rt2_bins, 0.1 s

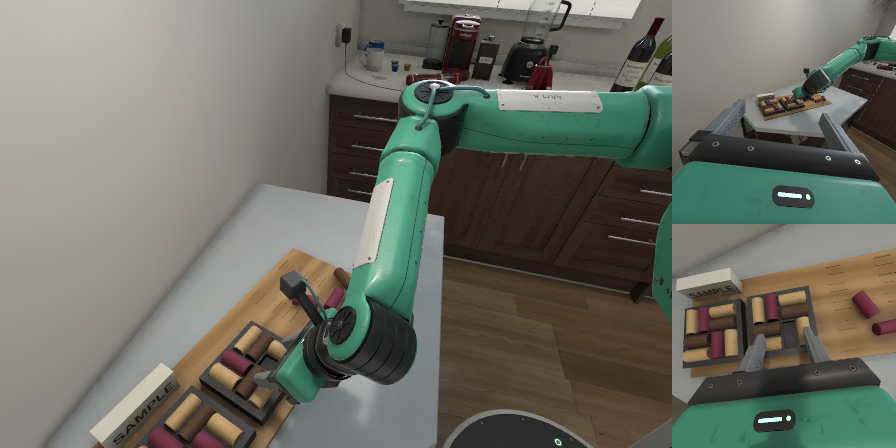R 651 46 69, 60 -22 -77, -34 -94 0, 55. L 408 423 295, 68 -72 -13, -73 -67 -12, 110. Base. Camera 542 306 554, 10 -77 -63, -99 -16 4

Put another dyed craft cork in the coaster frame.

0 120 111 129 129 129 128 126 128 128 128 128 128 128 0 128 128 128
